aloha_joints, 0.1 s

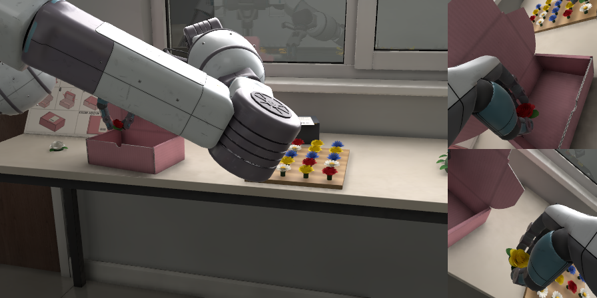R joints 63 53 -36 115 48 -75 29, 711 -263 900, 0 0 -100, 97 25 0, 30, tips 22 28 153, 30 79 154, 6 78 154. L joints 61 23 -30 108 39 -85 3, 732 58 866, 0 0 -100, -79 62 0, 24, tips 21 -30 153, 30 -77 155, 5 -73 154. Torso joints 433. Base. Camera -419 -896 1199, 85 45 -28, 46 -89 -2
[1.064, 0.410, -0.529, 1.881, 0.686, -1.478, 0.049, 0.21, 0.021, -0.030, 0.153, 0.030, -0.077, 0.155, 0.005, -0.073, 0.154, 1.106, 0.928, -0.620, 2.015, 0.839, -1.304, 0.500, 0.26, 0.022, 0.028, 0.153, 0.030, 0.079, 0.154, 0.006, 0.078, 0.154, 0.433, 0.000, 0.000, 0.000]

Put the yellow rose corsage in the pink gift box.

[1.029, 0.404, -0.543, 1.843, 0.658, -1.416, 0.033, 0.08, 0.021, -0.039, 0.152, 0.030, -0.072, 0.154, 0.006, -0.068, 0.152, 1.106, 0.929, -0.618, 2.014, 0.843, -1.303, 0.500, 0.13, 0.022, 0.036, 0.151, 0.030, 0.075, 0.153, 0.006, 0.074, 0.153, 0.433, 0.000, 0.000, 0.000]
